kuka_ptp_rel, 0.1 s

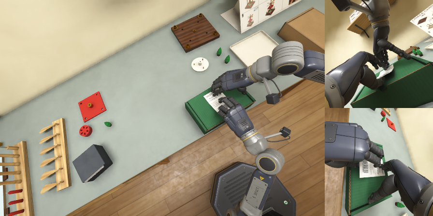R joints 25 84 -71 76 80 -74 -10, 575 -50 894, 3 -11 -99, 55 83 -8, 96, tips 15 -12 123, 21 104 125, 5 106 125, -13 107 122, -28 104 102. L joints -29 15 -14 109 -55 -56 48, 537 1 902, 77 -1 -64, -64 -2 -77, 32, tips 16 -22 123, 24 -69 125, 6 -69 125, -10 -41 64, -22 -40 58. Torso joints 441. Base. Camera 412 235 1484, 39 -2 -92, -45 -87 -18

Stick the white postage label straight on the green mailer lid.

R: PTP_REL {A1 -0.04, A2 -0.01, A3 0.00, A4 -0.09, A5 0.01, A6 0.01, A7 -0.05}
R: SET_middle({middle_x -0.7, middle_y 1.4, middle_z 0.0})
L: PTP_REL {A1 0.00, A2 0.13, A3 0.02, A4 0.01, A5 0.14, A6 -0.09, A7 -0.15}
L: GRIP(43.0)
